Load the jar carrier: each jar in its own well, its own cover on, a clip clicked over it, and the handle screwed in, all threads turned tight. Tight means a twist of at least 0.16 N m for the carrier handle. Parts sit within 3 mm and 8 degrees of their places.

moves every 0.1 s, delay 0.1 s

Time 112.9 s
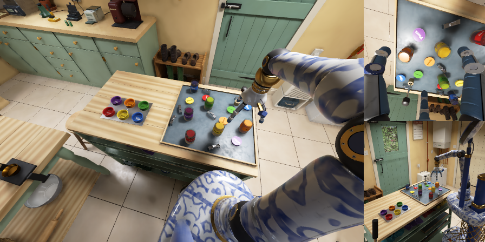C556 R573618338499600500414500551142t500418647i571541647m429541647e562532261 E531557

hold
R500497500
R500490500e500491500
R500482500e500482500
R500476500e500477500
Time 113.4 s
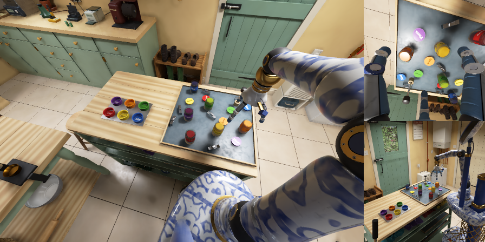C556 R573617338499600500414500551142t500418647i571541647m429541647e562533261 E531557

R500476500e500478500
R500478500e500479500
R500485500e501480501
R500493500
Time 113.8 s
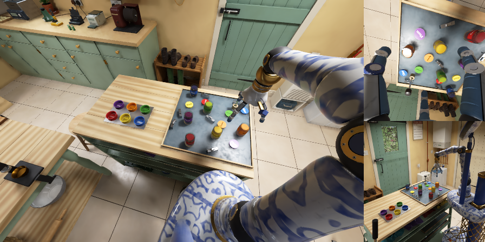C556 R573617338499600500414500551142t500418647i571541647m429541647e562533261 E531557

hold
hold
hold
hold
hold
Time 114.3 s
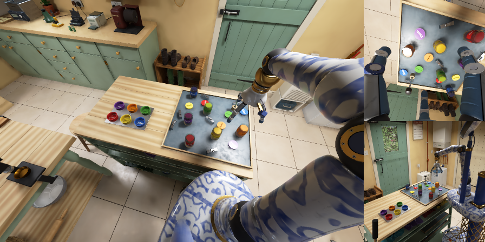C556 R573618338499600500414500551142t500418647i571541647m429541647e562532262 E531557

B500503501
B499508504
B498514507
R499500500 B497520509
B497525511
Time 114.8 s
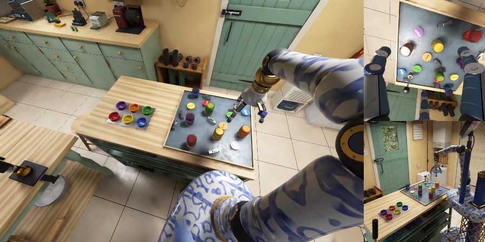C556 R573618338499600500414499551142t500418647i571541647m429541647e562532262 E531557

B496530514
B496534516
B495538517
B495542519
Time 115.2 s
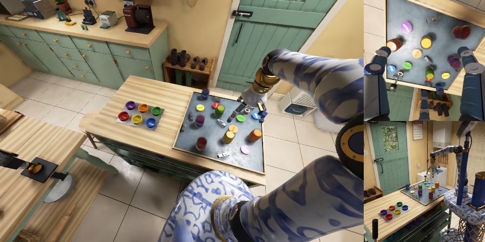C556 R573618338499600500414499551142t500418647i571541647m429541647e562532262 E531557

B494545520
B494547522
B493548522
B493549523
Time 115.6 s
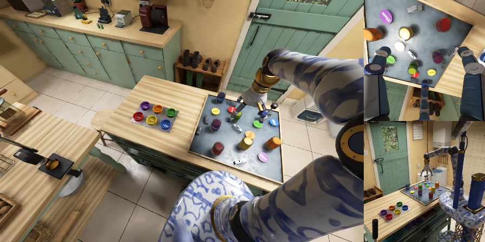C556 R573618338499600500414500551142t500418647i571541647m429541647e562532261 E531557

B493550523
B493550523
B494548522
B494546521
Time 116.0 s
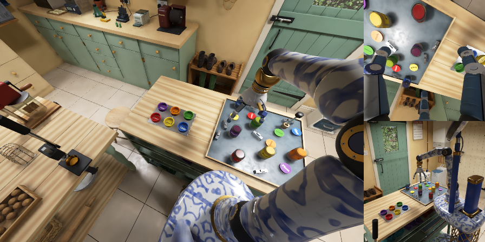C556 R574618338499600499414500551142t500418647i571541647m429541647e562532261 E531557

B494544520
B494542519
B495539518
B496535516
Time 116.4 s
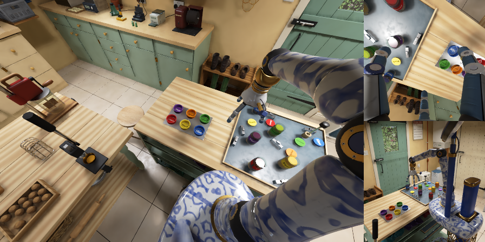C556 R574618338499600500414500551142t500418647i571541647m429541647e562532261 E531557

B496530514
B497525511
B498519509
B498514507
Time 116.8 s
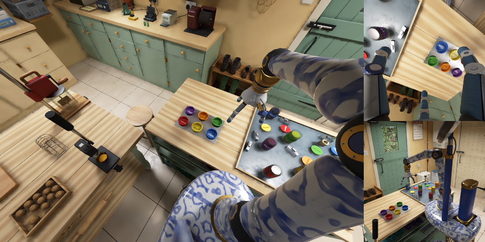C556 R574618338499600500414500551142t500418647i571541647m429541647e562532261 E531557

B499509504
hold
hold
hold
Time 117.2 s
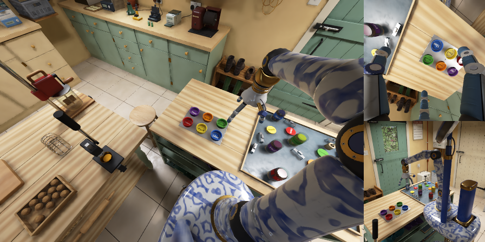C556 R574618338499600500414500551142t500418647i571541647m429541647e562532261 E531557

hold
hold
hold
hold
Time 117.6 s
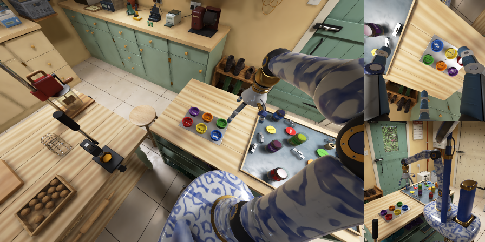C556 R573618338499600500414500551142t500418647i571541647m429541647e562532261 E531557

E490498
E464493
E431487
E402482
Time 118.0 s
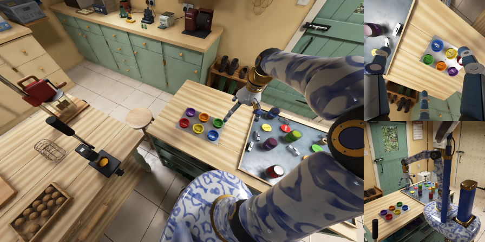C556 R565618343499600500411500545142t500418647i571541647m429541647e560532266 E527556

E389479
E396480
E423485
hold
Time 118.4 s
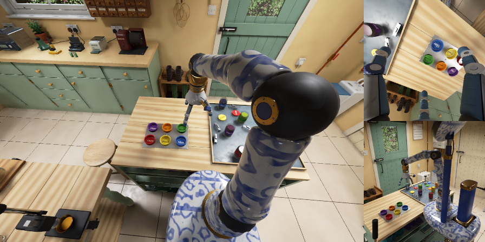C551 R512620358500600499400500503142t500418647i571541647m429541647e540534285 E502551

hold
hold
hold
hold
hold
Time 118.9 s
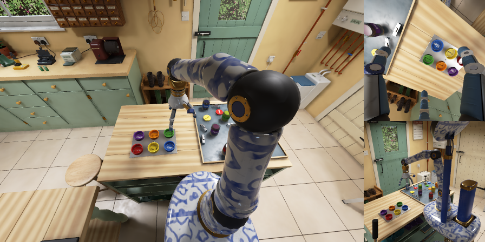C550 R499620358500600499400500492142t500418647i571541647m429541647e534534289 E496550

hold
R504502501500501500500t500505500i495497500m505497500
R509504503500502500500t500511500i491495500m509495500
R514507504500504500500t500511500i490494500m510494500
R518509505500505500500t500509499i491495499m509495499
R522510506500506500500t500507500i491495500m509495500
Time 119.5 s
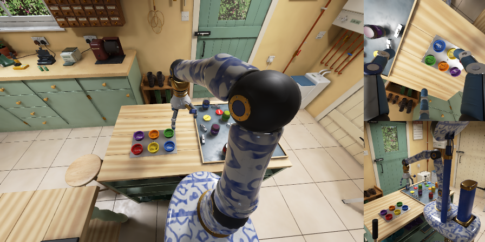C550 R502622359500600499400500495127t500428647i562536647m438536647e535534289 E496550

R525511508500506500500t500505500i490494500m510495500
R526513508500507500500t500506500i490494500m510494500
R526513508501508499500t500507500i490494500m510494500
R526512507501508499500t500508500i490494500m510494500
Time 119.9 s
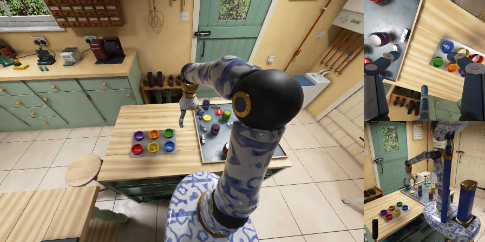C550 R512627362499600499400499505104t500436647i550529647m449529647e537535291 E496550

R527513507500508500500t500508500i490494500m510494500
R527513508500508500500t500508500i496498500m504498500
R526513509500507500500t500508500i496498500m504497500
R526513508500506500500t500509500
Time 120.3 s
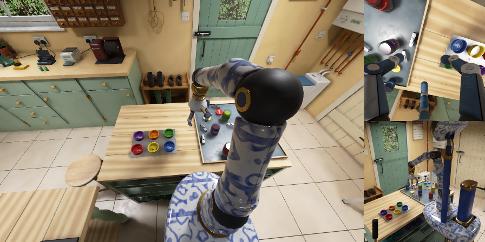C550 R524633365499600499401499517081t500446647i540523647m460523647e539536293 E496550

R527513508500505499500t500504500
R527512508501505499500t500505500
R526513508501506500500i495497499m505498499
R526513507500506500500t500511498i486492497m515492497
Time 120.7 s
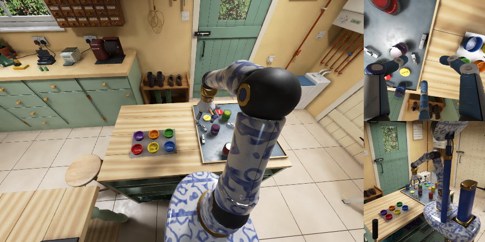C550 R535638369500600500403500525073t500454647i538522647m462522647e542538297 E496550

R527513508500506500500t500503500i497498500m503499500
R526513508500507499500t500499500i504502501m496502501
R526514507500508499500
R524515507501508500500m495503500
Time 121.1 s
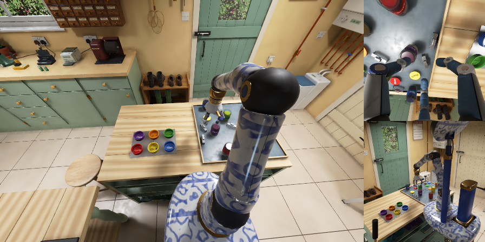C550 R546644372500600499406500534061t500459646i532519646m468519646e546540302 E496550

R522515506501507500500
R518514505
R512514504
R507512503500501500500
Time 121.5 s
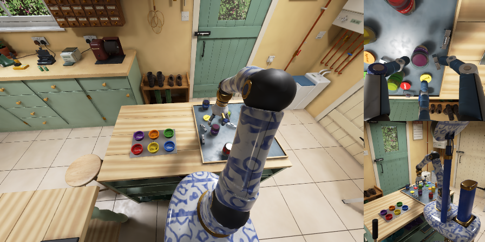C550 R555651375500600500409500542069t500457646i537521647m463521646e550543307 E496550

R504509501
R502505500
hold
hold
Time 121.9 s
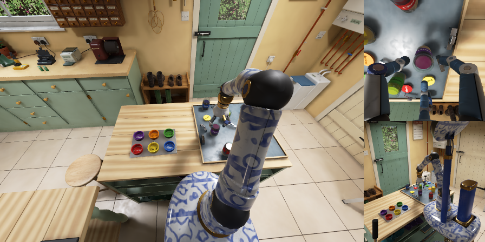C550 R557655376499600500410500543069t500457646i537521647m463522646e551545309 E496550

hold
R501507501500500499500
R501516501
R501522501
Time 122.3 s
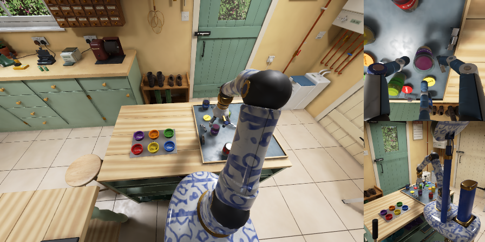C550 R558657376500600500410500543069t500457646i537521647m463522646e551545310 E496550

R501523500t500502500i497499500m502499500
R500521500t500508500i492496500m507496500
R499516500t500512500i489494500m510494500
R499508500t500512500i490494500m510494500
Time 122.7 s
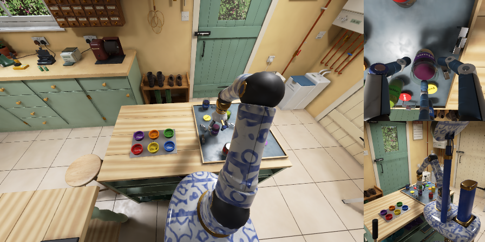C550 R558666376500600500410501543060t500462646i532519647m466520646e552549315 E496550

Rt500505500i495497500m504498500
R500501499t500503499i495497498m504498499
Rt500509496i487491494m513492495
Rt500515494i480487491m521488491
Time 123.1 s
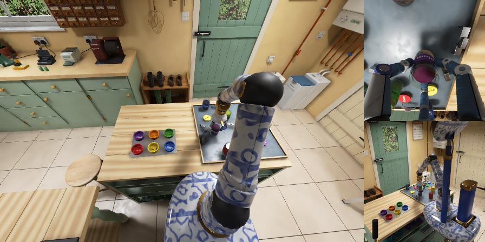C550 R558667376500600500410500543052t500467647i528517647m469518647e552550316 E496550

Rt500516495i479487491m522488491
R500500500t500516495i480487491
hold
R500498500
R500490500
R497481500
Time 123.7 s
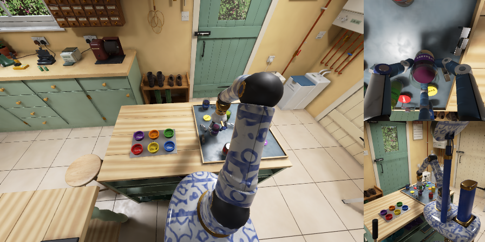C550 R558667376500600500410501543050t500468646i528516646m471517646e552550316 E496550

R485478499501500500500
R472480498
R458485498500499500500
R450489497500498500500
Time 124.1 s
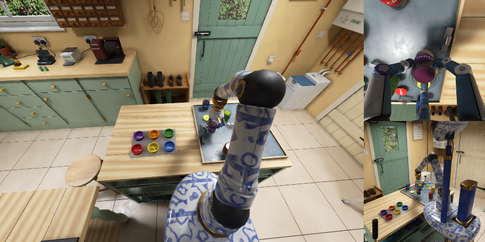C550 R550659375501600501410500543050t500468646i528516646m471517646e549546311 E496550

R446492496500498500500
R444495496500498501500
R444496497500498501500
R445497497500498500500
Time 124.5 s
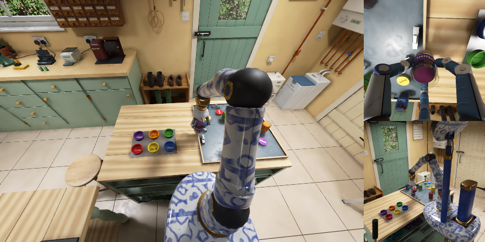C550 R527656374500600500409500540050t500468646i528516646m471517646e540544310 E496550

R445497497500498500500
R444497496500498501500
R445497496
R445497496501498501500i479489491
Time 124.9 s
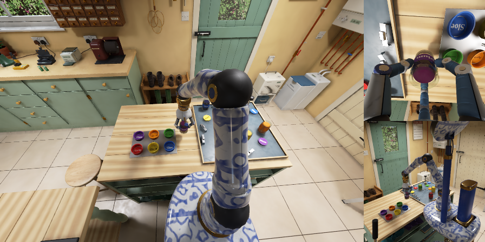C550 R503655372501600500407500538050t500468646i528516646m471517646e531545311 E496550

R445497497
R445497497500498501500
R445497497
R445497496501498500500
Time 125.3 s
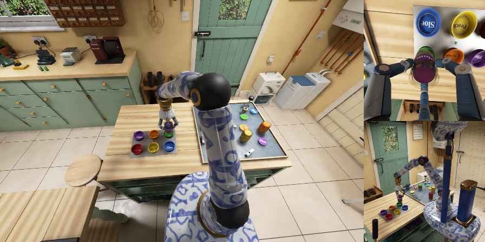C550 R479654371500600500407500536050t500468646i528516646m471517646e521549313 E496550

R445497496
R445497496500498501500
R445498497500498501500
R446499497
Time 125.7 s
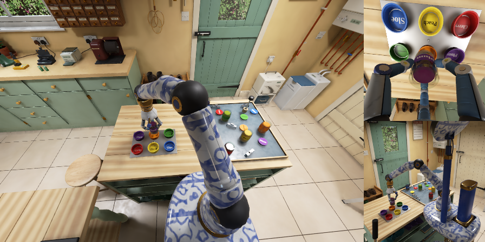C550 R456654369501600501406500533050t500468646i528517646m471517646e509555316 E496550

R447501496501498501500
R451504496
R463508497
R477510499
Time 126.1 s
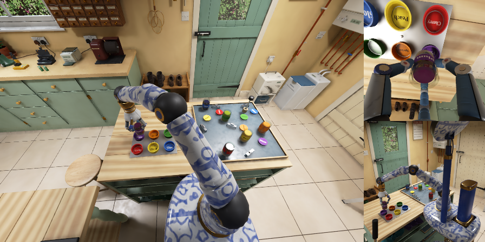C550 R434655368500600501405500531050t500468646i528517646m471517646e496566318 E496550

R489506500
hold
hold
hold
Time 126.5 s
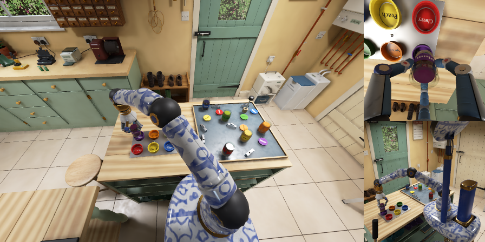C550 R430658368500600501405500531050t500468646i527517646m471517646e491572318 E496550

hold
R503503500499500499500
R506508500498500499500
R505514501
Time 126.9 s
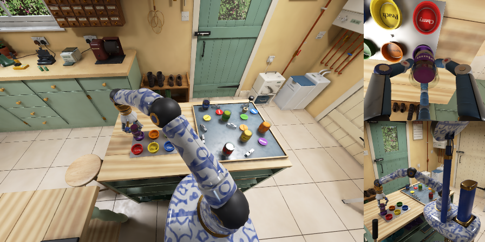C550 R431659368501600500405501531050t500468646i527517646m471517646e491572319 E496550

R502517501
R500518500
R500517499t500512496i484491494m516490494
R501510499t500504499i495497499m506497499
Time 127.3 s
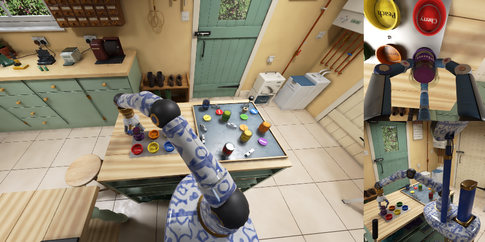C550 R432666368501600499405501531050t500468646i528517646m471517646e491575320 E496550

Rt500499500i501500500m500501500
Rt500499500i501500500m499501500
R500501500t500498500i501501500m499501500
Rt500498500i502501500m498501500
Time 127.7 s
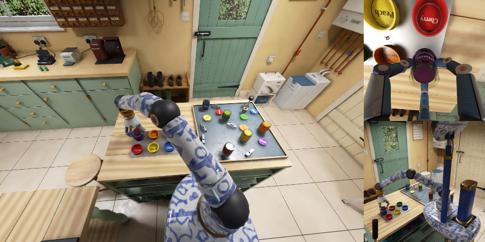C550 R432668368501600500405501531054t500466646i529518647m469518647e490575320 E496550

Rt500494500i506503500m496502500
Rm496502500
Rm498501500
hold
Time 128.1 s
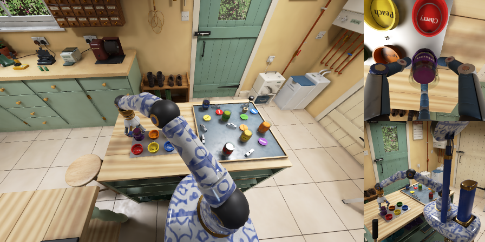C550 R432668368501600500405501531064t500460646i535520647m465520647e490576321 E496550

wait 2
R500491500
R500483500
R501477500
R502474500t500497500i502501500m498501500
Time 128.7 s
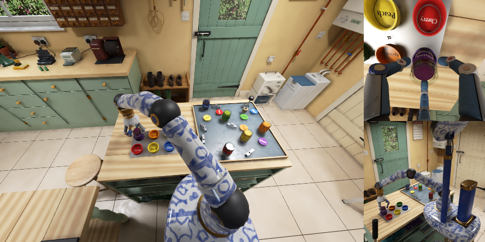C550 R431665368501600500405501531065t500460646i535521647m465520647e491574320 E496550

R510475498
R521479496m498501500
R536484492500502499500
R548489490499504499500
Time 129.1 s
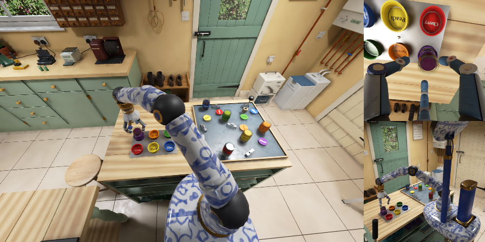C550 R436655367500600500405500531069t500457646i537521647m464521646e495567318 E496550

R555493489499505500500
R557496489500505500500
R557497488500505499500
R557498488499505499500
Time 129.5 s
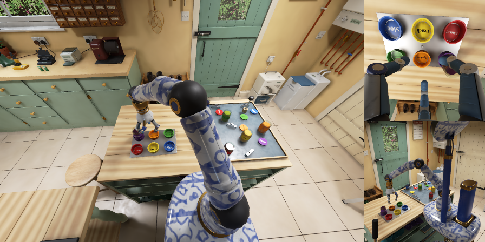C550 R458652363500600500407500537069t500457646i537521647m463521646e509552311 E496550

R557499489499505500500
R557499489499505500500
R557499488499505499500
R557499488499504499500
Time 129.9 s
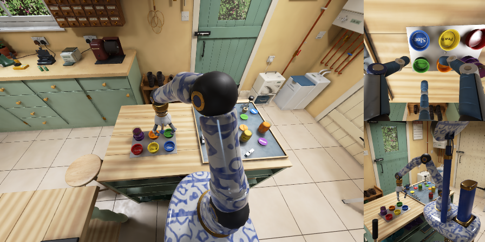C550 R482651358500600500410500544069t500457646i537521647m463521646e522542303 E496550

R556498489500504499500
R556498489500505499500
R557499488499505499500
R556499488499505499500
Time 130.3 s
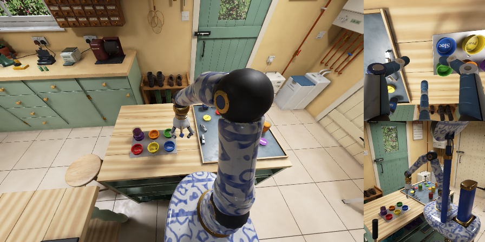C550 R506650353500600500413500550069t500457646i537521647m463521646e531537295 E496550

R557499489500504499500
R556498489500504500500
R556499489499505500500
R556499489499505499500
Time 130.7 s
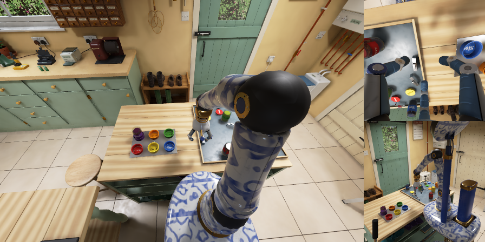C550 R530650348500600500417500555069t500457646i537521647m463521646e538534287 E496550

R557500488500505499500
R556500488500505499500
R554503489500505499500
R551505490499505499500
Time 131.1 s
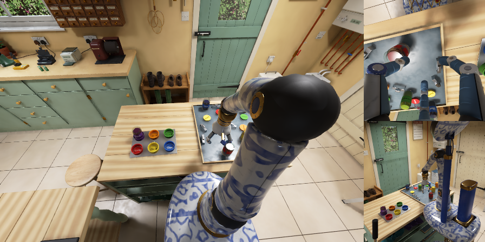C550 R554650343499600500421499561069t500457646i537521647m463521646e543533283 E496550

R539509492
R525511495
R512508498
hold
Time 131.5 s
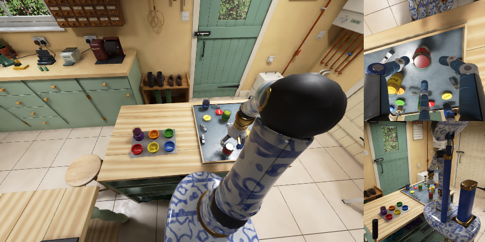C550 R570653339499600499424500565069t500457646i537521647m463521646e547534286 E496550

hold
hold
hold
R499508502501500500500
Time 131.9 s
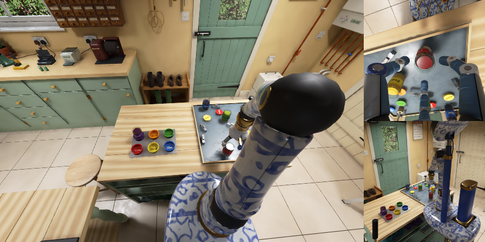C550 R571654339500600499424501565069t500457646i537521647m463521646e548534287 E496550

R499516503
R500522502
R500524501t500502500i498498500m502499500
R500522500t500508500i493496500m507496500
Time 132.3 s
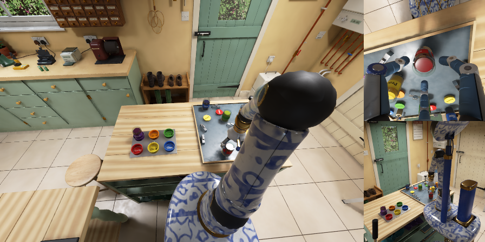C550 R571660340500600500424500565069t500457646i537521647m463521646e549536291 E496550

R500517500t500511500i490494500m510494500
R500509500t500511500i489494500m510494500
Rt500501500i497498499m502498499
Rt500505498i492495497m507495497
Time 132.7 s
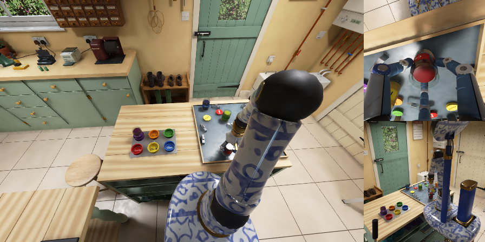C550 R571667340500600500424500565052t500466647i530517647m471517647e551538297 E496550

Rt500511496i485490493m516491493
Rt500515495i481488492m520489492
R500500499
hold
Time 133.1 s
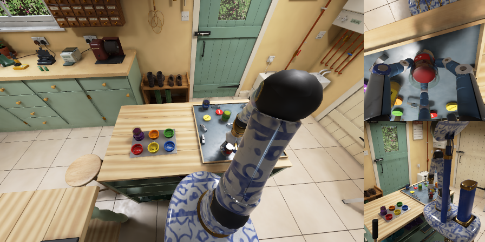C550 R571667340500600500424500565050t500466646i528516646m472516646e551538297 E496550

hold
R500490500
R497481500
R485478500
R472480501500499500500
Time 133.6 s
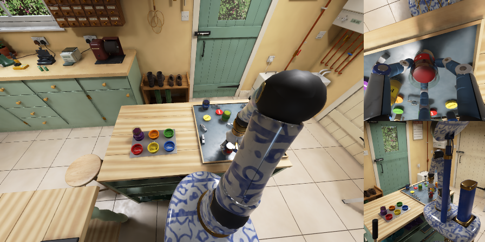C550 R571664340500600500424500565050t500466646i529516646m472516646e550537294 E496550

R461485501500492500500
R454489501500485500500
R449493501500483500500
R446495502500484501500
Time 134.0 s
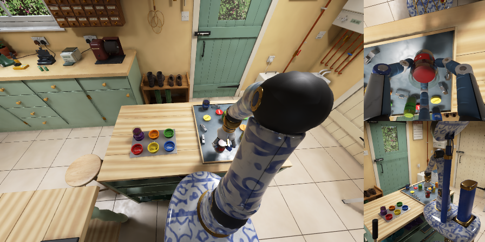C550 R556657340501600500417500556050t500466646i529516646m472516646e544534287 E496550

R444496502500485501500
R445497502500486501500
R445497502500486501500
R444497502500486501500
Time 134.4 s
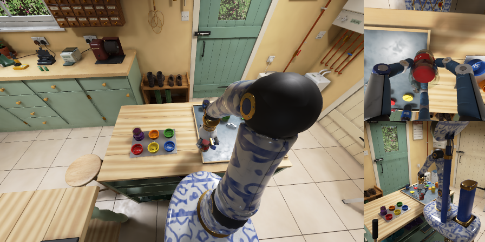C550 R532656341501600501407501537050t500466646i529516646m472516646e538533286 E496550

R444497501500486501500
R444497501500486501500
R445497502500487501500
R445497502500487501500
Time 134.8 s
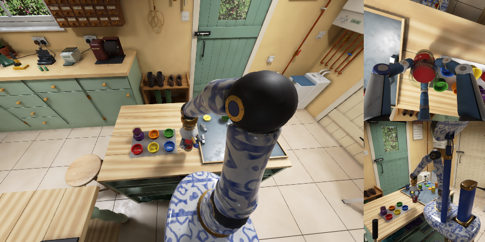C550 R509655342501600501401501517050t500466646i529516646m472516646e533534289 E496550

R444497502500486501500
R444497501501486501500
R445497501501486501500
R445497501500487501500
